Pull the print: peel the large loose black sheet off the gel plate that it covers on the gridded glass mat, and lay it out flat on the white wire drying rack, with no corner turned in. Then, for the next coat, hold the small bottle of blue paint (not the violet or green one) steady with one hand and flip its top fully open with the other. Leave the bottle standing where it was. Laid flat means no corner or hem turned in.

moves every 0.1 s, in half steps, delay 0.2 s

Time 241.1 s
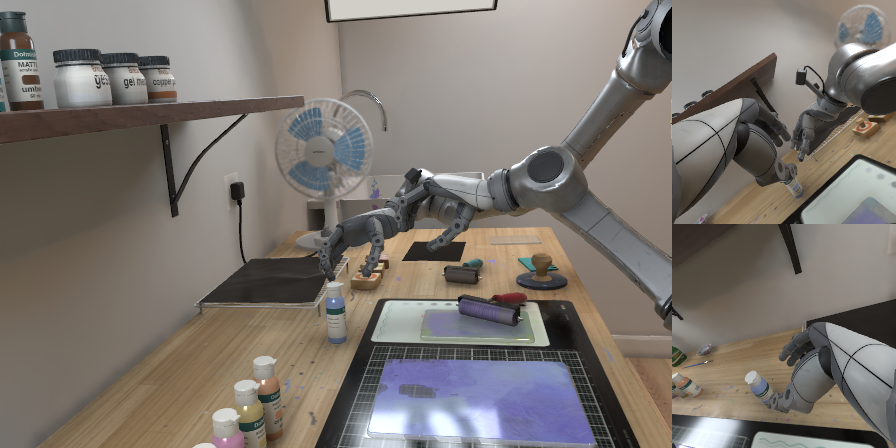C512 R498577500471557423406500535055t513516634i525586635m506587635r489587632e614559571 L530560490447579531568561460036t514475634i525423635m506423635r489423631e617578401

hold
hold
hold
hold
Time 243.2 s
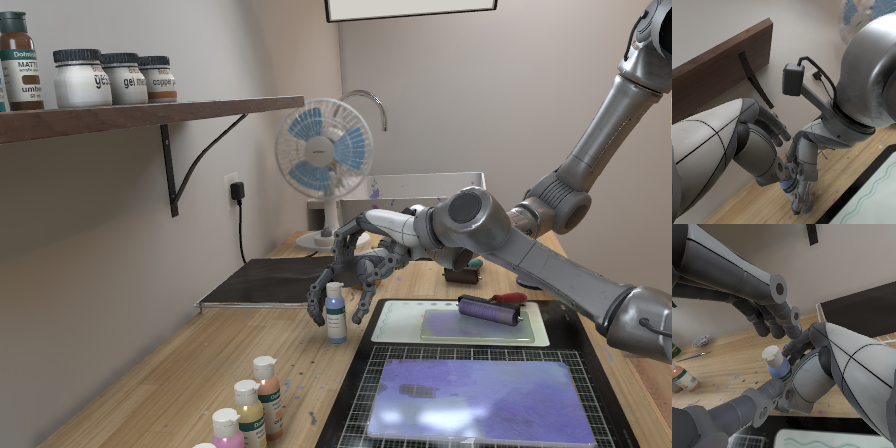C512 R493591486470557424407500536053t513516634i525586635m506586635r489586632e611565554 L504573491449579534566561456036t514476634i525423635m506423635r489423631e600574399

Rt501504500i500495500m500495500r500495500
Rt501504500i500495500m500495500r500494500
Rt501504500i500496500m500495500r500494500
Rt501504500i500496500m500495500r500494500
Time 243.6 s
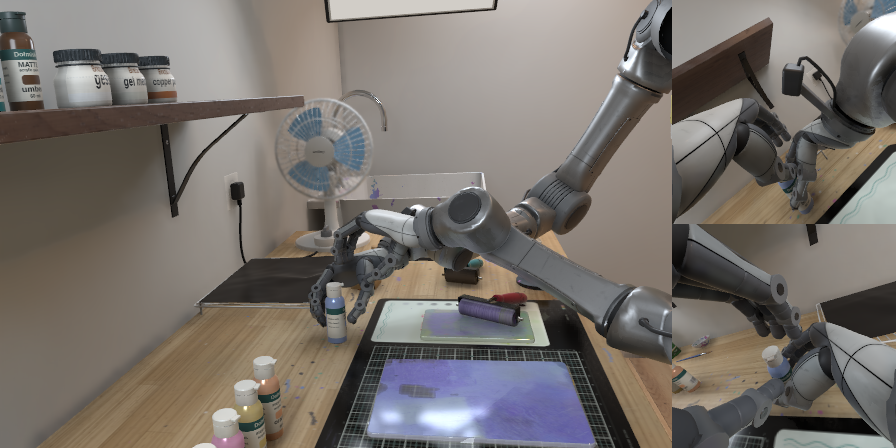C512 R493591486470558424407500536039t514524634i525579635m506579635r489579632e611565554 L503573491449579534566561456036t514476634i525423635m506423635r489423631e600574399

Rt501504500i500496500m500495500r500494500
Rt501505500i500496500m500499500r500494500
Rt500500499i500496500r500494500
Ri500498500r500494500
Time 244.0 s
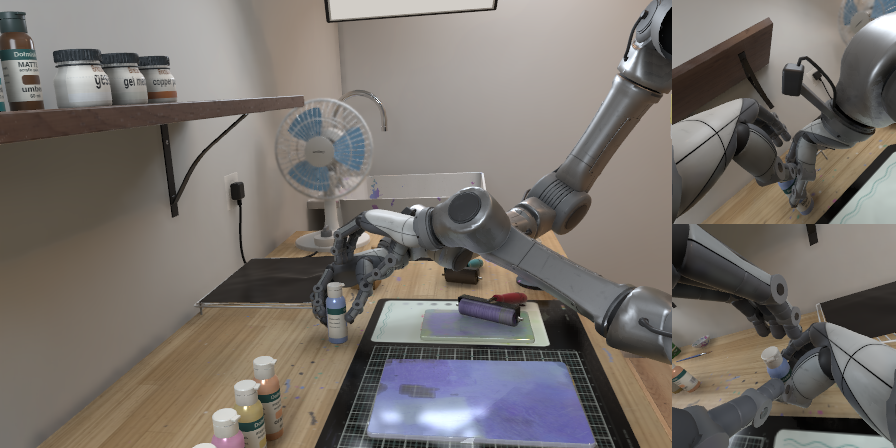C512 R493591486470558424407500536030t515528635i525573635m506574636r489572632e611565554 L503573491449579534566561456036t514476634i525423635m506423635r489423631e600574399

Rt501510498i499497499m500496499r500498499
Rt502519496i499493498m500494498
Rt502525494i499490497m500493498
Rt502522494i499489497r500495498
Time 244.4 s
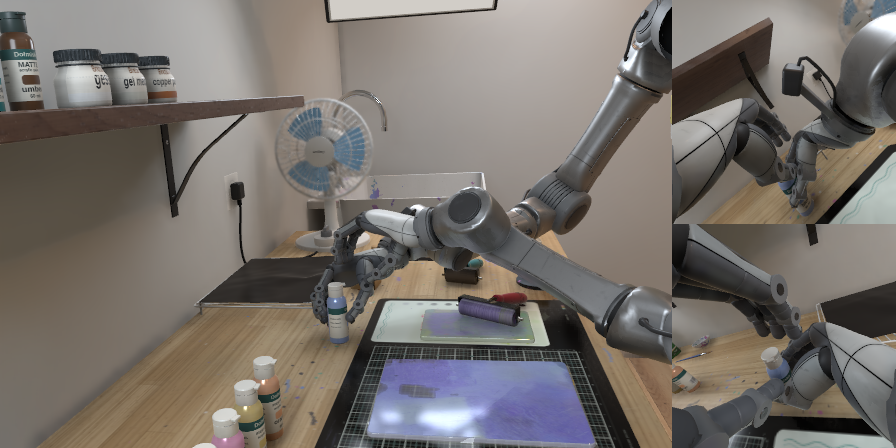C512 R493591486470558424407500536029t515527634i525571635m506573635r489567632e611565554 L503573491449579534566561456036t514476634i525423635m506423635r489423631e600574399

Rt501518495i499490497r500495498
Rt501514496i499492498m500494498r500496499
Rt501515496r500497499
Rt501515496
Rt501516496
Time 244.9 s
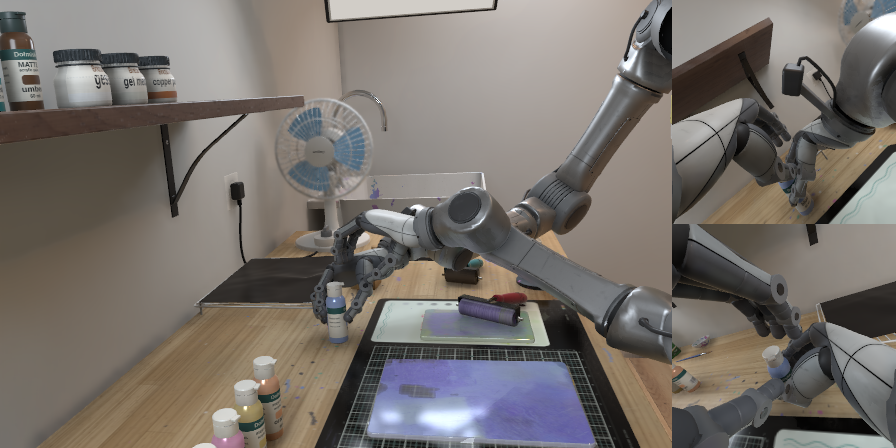C512 R493591486470558424407500536026t515529634i525571635m506573635r489568631e611565554 L503573491449579534566561456036t514476634i525423635m506423635r489423631e600574399

Rt501516496
Rt501516496
Rt501516496 L501498502
Rt500516496
Rt500516496
Rt500516496
Rt500516496r500498500
Rt500516496
Rt500516496 L496502499
Rt500516496r500497499 L488508497
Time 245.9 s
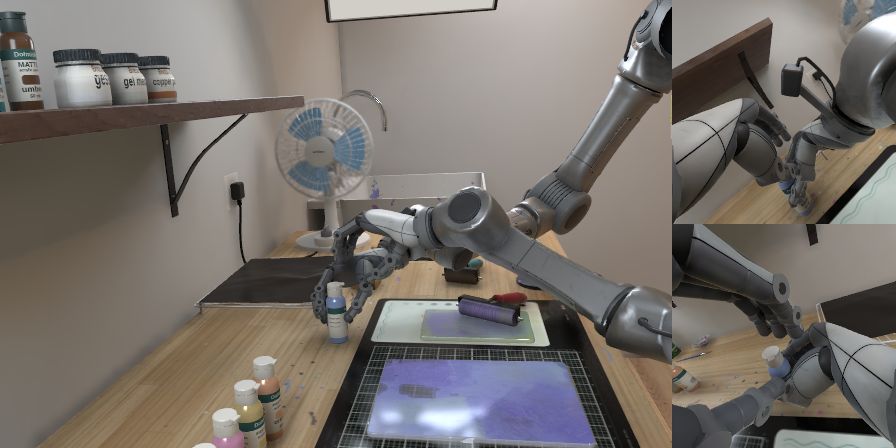C512 R493591486470558424407500536026t515529634i525571635m507573635r489568631e611565554 L503573491449579534566561456036t514476634i525423635m506423635r489423631e600574399

Rt500516496 L479516495500498500500
Rt500516496 L471520491
Rt500516496 L473514493
Rt500516496 L477506492
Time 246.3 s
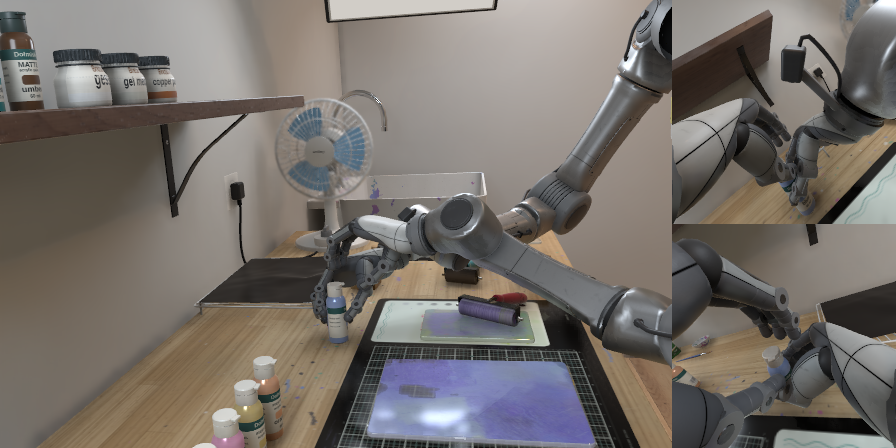C512 R493591486470558424407500536026t515529634i525571635m507573635r489568631e611565554 L500576491449579533566561457036t514476634i525423635m506423635r489423631e599574400

Rt500516496 L485502494
Rt500516496 L490500498
Rt500516496 L494498499
Rt500516496 L496496499
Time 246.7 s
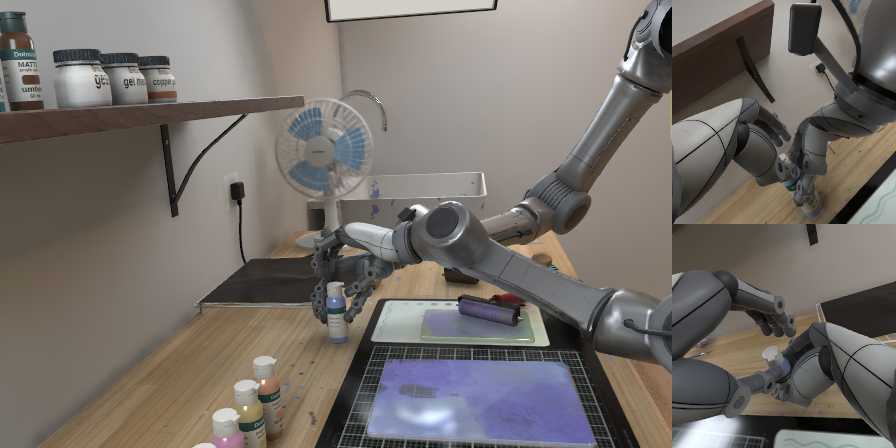C512 R493591486470558424407500536026t515529634i525571635m507573635r489568631e611565554 L495577489449579533566561457036t514476634i525423635m506423635r489423631e596573400

Rt499516496 L498494500
R502498500t499517495 L500490500t500499500
Rt499515496 L500484500
Rt499515496 L500482500t500498500
